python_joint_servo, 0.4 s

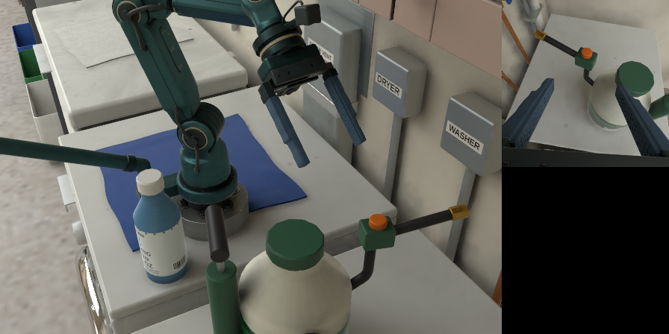R joints -53 -27 124 -44 54 -115, 271 92 299, 76 8 -64, 9 -100 0, 80. Camera 770 -227 702, -74 31 -59, 41 91 -4
arm.servo_j([-0.921, -0.471, 2.157, -0.775, 0.936, -2.006])
arm.gripper.move(0.080)

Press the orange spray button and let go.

finish()
